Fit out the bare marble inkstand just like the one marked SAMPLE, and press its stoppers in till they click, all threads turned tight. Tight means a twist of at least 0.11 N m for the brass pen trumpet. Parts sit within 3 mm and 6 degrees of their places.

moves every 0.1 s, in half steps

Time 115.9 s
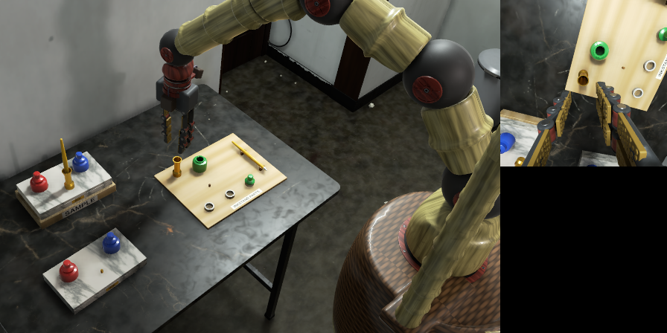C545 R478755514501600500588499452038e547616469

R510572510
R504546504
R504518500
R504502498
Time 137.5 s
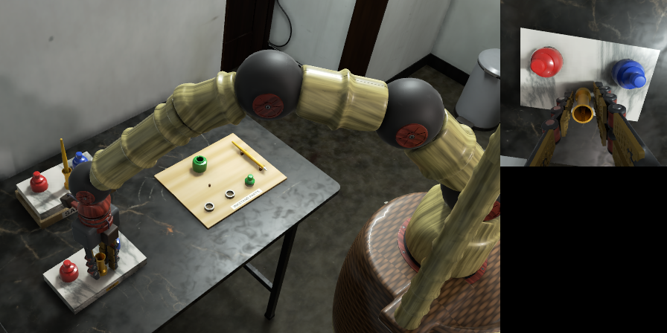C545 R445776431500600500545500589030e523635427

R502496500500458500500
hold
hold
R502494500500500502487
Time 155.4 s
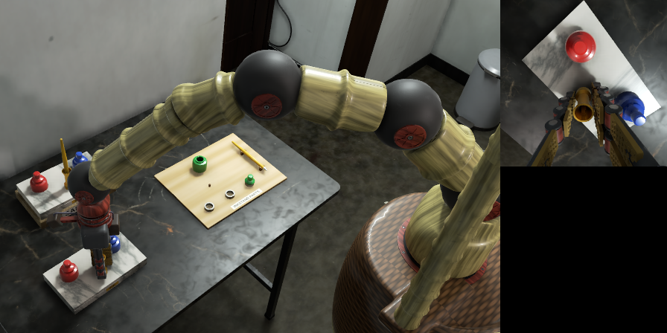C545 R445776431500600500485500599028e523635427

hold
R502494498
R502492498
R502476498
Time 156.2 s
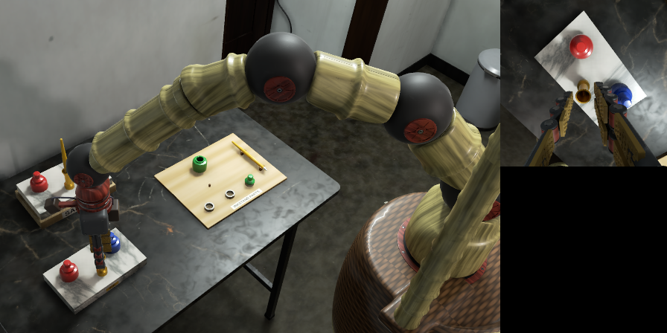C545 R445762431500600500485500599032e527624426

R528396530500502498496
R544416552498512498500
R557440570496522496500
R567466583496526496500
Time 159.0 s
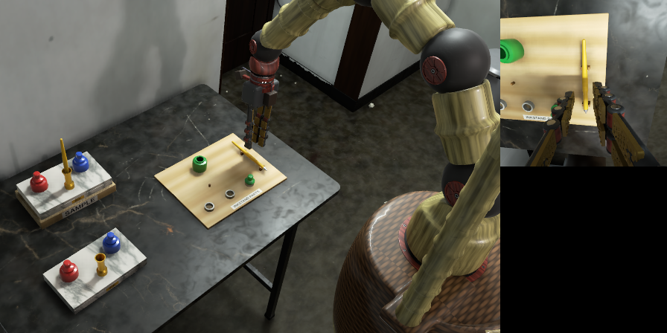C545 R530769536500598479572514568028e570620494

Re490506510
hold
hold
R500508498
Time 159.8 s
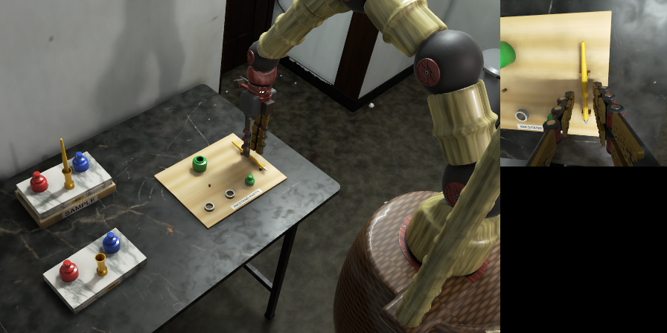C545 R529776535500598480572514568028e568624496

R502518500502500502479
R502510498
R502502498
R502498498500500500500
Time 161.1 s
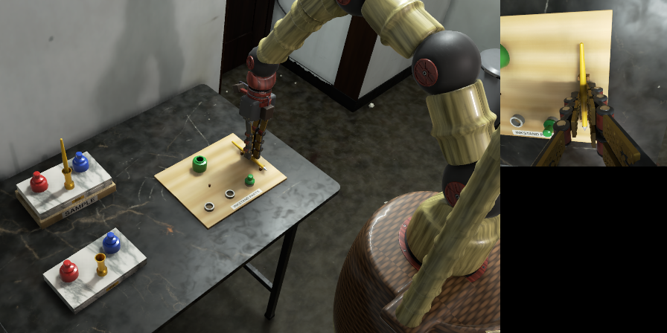C545 R529779535500598480572514568010e567626497

R502496500500500500497
R502486500500500500497
R502468498500500500497
R498438496500500500497
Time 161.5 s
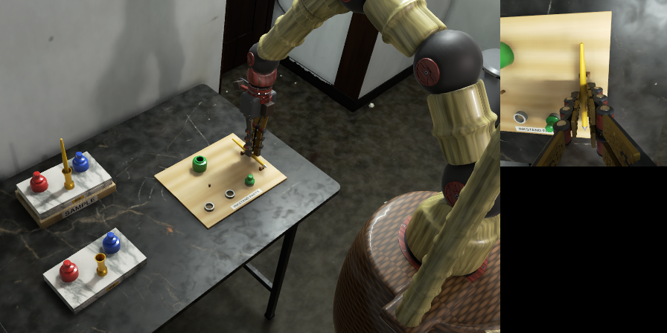C545 R529775535500598480572514568010e568624496

R494410490500500500497
R486394480
R476398466
R468418460502492506500
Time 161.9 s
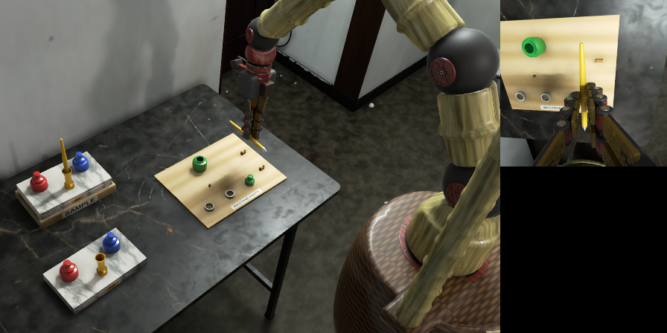C545 R524754530499598481571514569010e570610487

R468448462504476518500
R470470464506466526500
R468480462508462530500
R460484454508460532500
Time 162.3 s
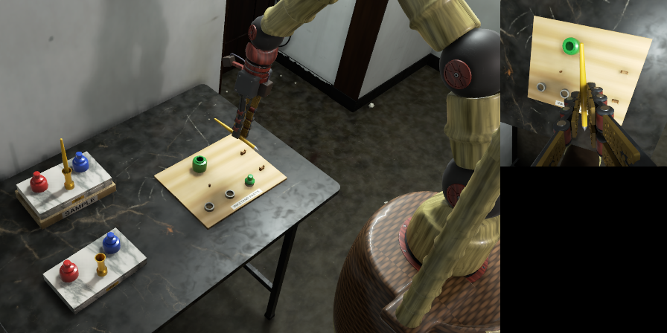C545 R517748522484598485549521585010e573602479

R454490442508460532500
R449494436508462532500
R445496432508462532500
R443496432510460534500
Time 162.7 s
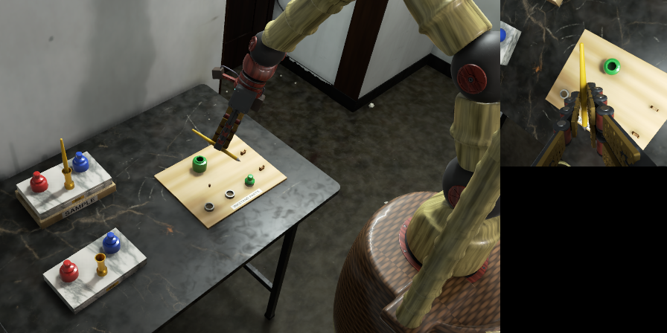C545 R505748508467593484517522596010e574600472

R445496432510460534500
R445496432508460534500
R445496432508460534500
R445496432506460534500
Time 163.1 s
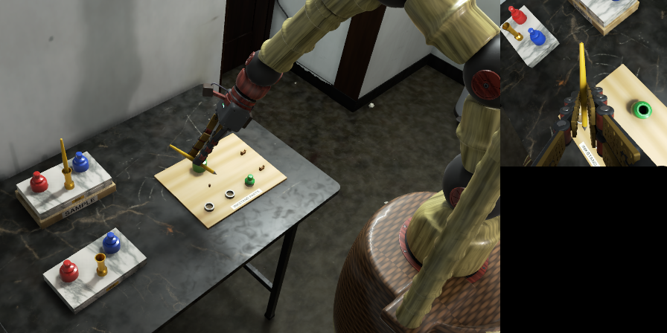C545 R492748493451585478483516597010e573603467

R445494432504462532500
R445494432498462530500
R445496430486460530500
R445496430478460528500
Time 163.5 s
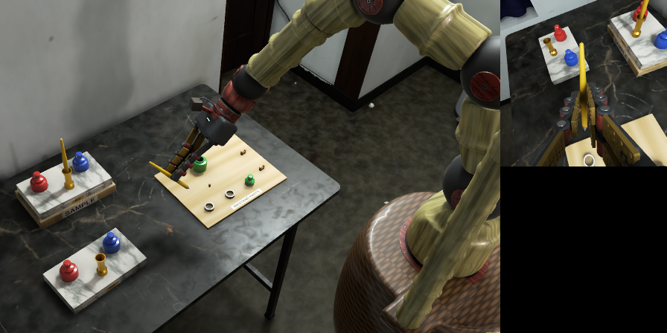C545 R480747478444571459453513587010e568611466

R447496430476460526500
R447494428476460526500
R449496428476460526500
R449494430476460526500
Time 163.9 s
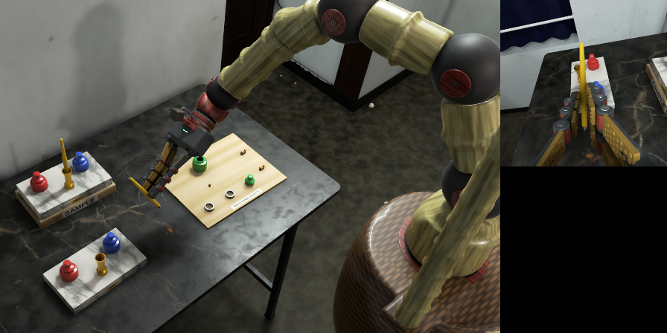C545 R467747463449553432427516567010e557625471

R449494428476460526500
R449494430476462526500
R449496428474462524500
R449494430474460524500
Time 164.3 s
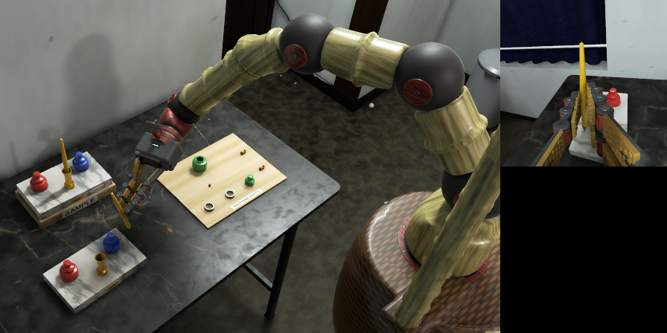C545 R455746448465531412409511540010e543644472

R451496430476460526500
R457496438478466524500
R468496450482474518500
R482494468488484512500
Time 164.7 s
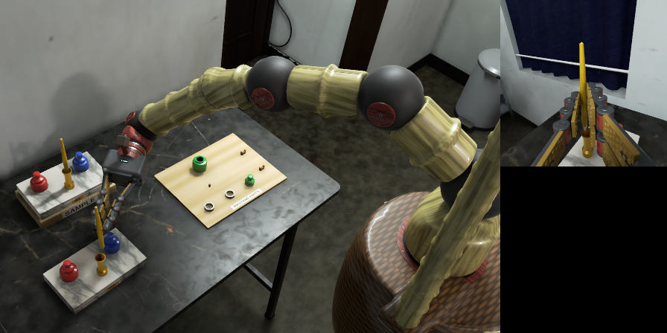C545 R445746436484514402401501516010e530666468

R496494486
hold
hold
hold
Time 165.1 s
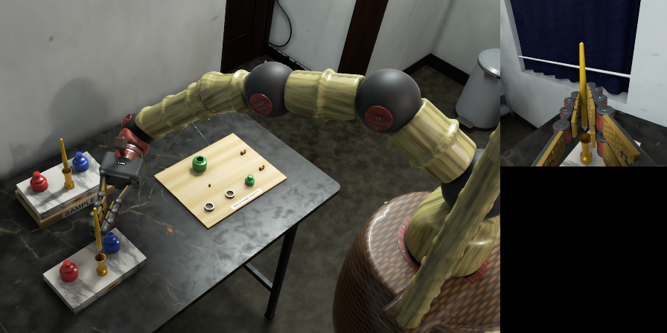C545 R445746435485512402401500516010e529669467

hold
R502498498
R502500498
hold
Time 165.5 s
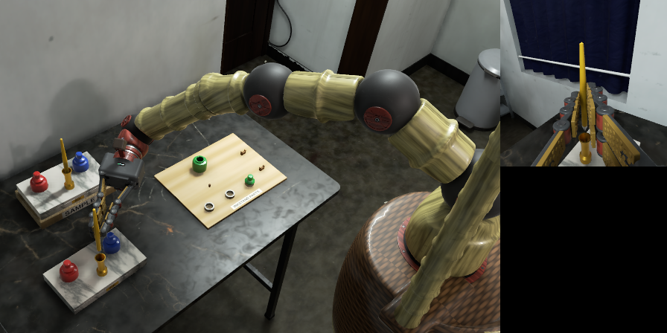C545 R445747435484512402401500516010e529669467

hold
hold
R504508498
R504522496
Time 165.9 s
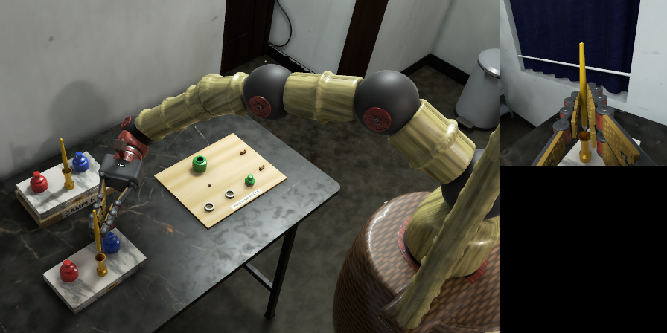C545 R445748435485513402401500516010e529670467

R504530496
R504530500
R504530500
R504526500502500500500
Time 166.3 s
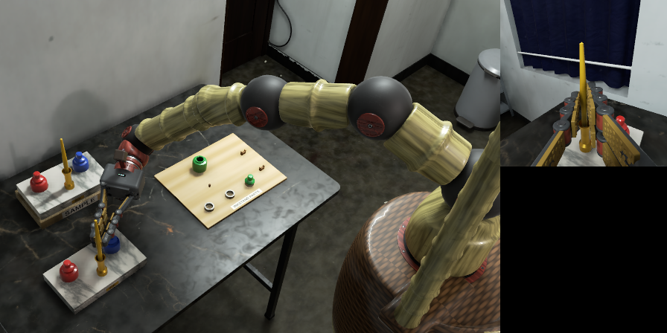C545 R445756435485512402401500515010e528677467

R504520498
R504518498
R502516500
R502514500
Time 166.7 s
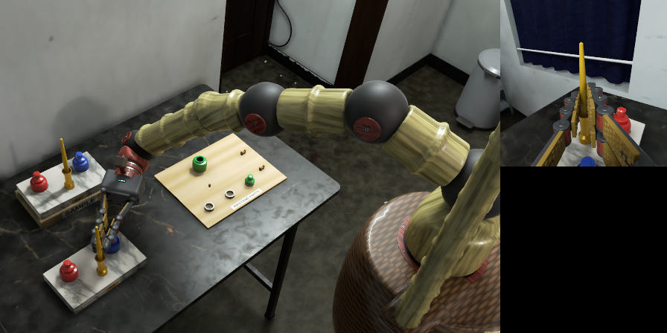C545 R445761435485513402401500515010e528681467

R504506500
R504500500
hold
hold
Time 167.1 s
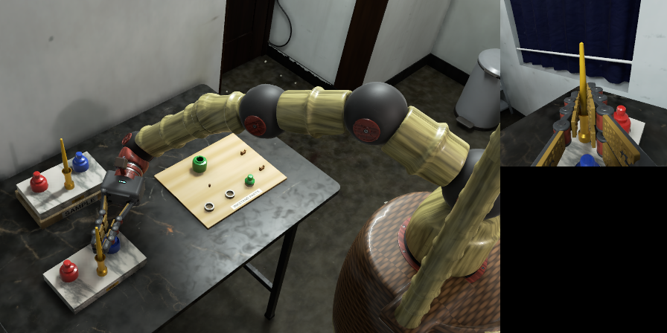C545 R445761435485513402401500515010e528683467

R504500498500500498516
hold
hold
hold
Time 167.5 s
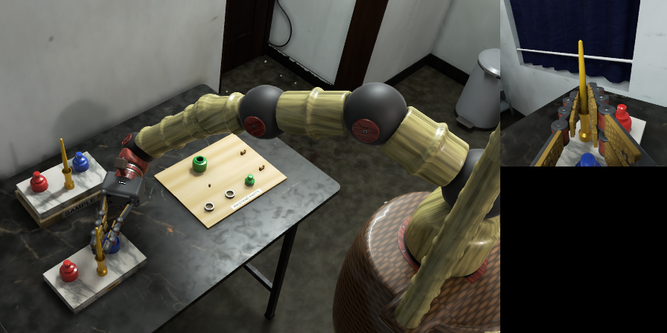C545 R445762435485513402401501515016e528683467

hold
hold
hold
hold
R504494506500500502506
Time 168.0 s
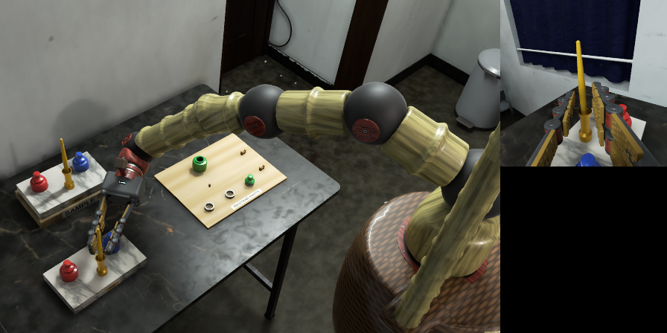C545 R445761435485513402401501515026e528683467

R506492518
R508490532500500500514
R510484544
R512474554
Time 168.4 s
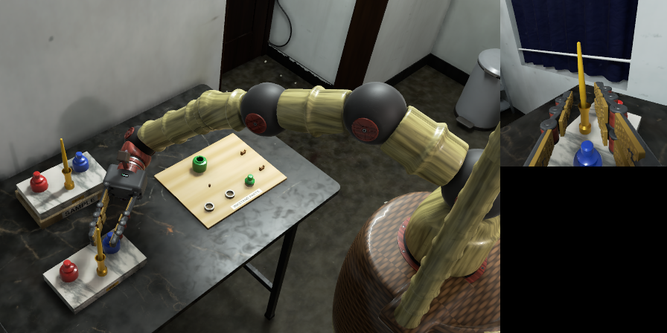C545 R446760441485513402401500515037e529684471

R514460560
R514458552
R510468538
R506482520
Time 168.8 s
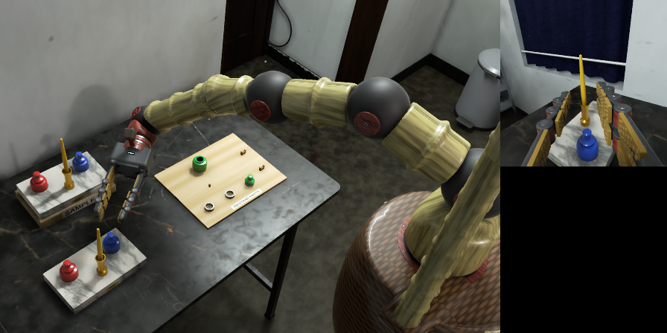C545 R448753452485513402401500516040e531680476

hold
R504494500
hold
hold
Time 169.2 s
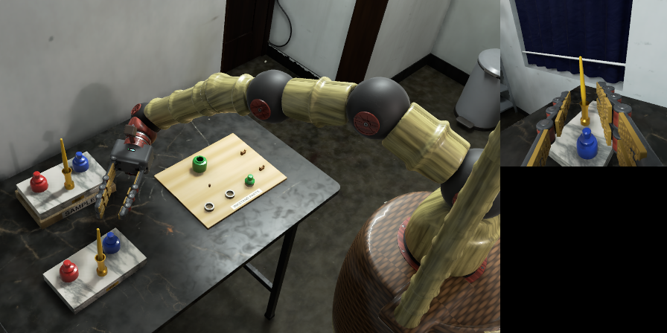C545 R448753453485513402401500515040e532680477

hold
hold
R504494498
hold
hold
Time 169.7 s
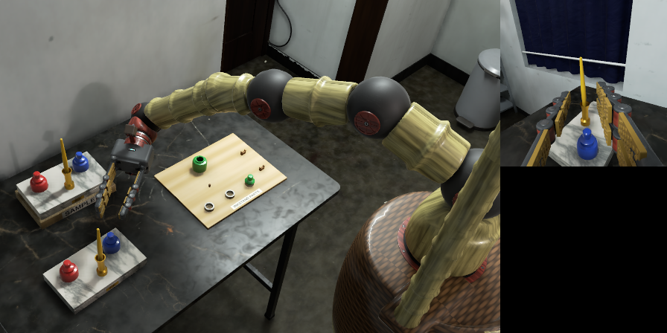C545 R448752453485513402401500515040e532680477

hold
hold
R504496500
hold
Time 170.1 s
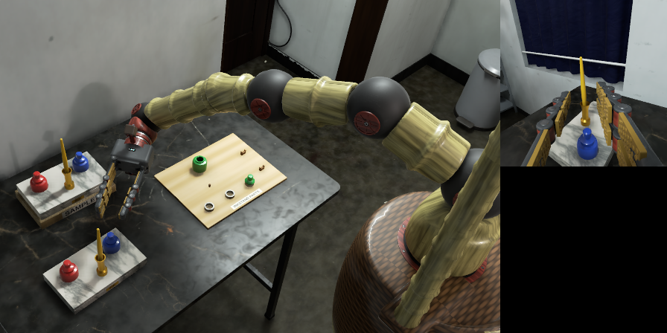C545 R448752453485513402401500515040e532680477

hold
hold
hold
hold
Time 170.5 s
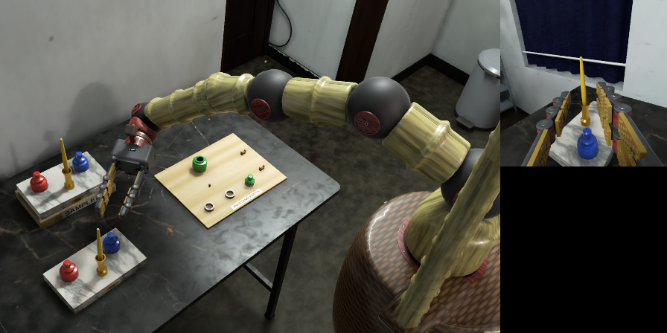C545 R448752453485513402401500515040e532680477

done
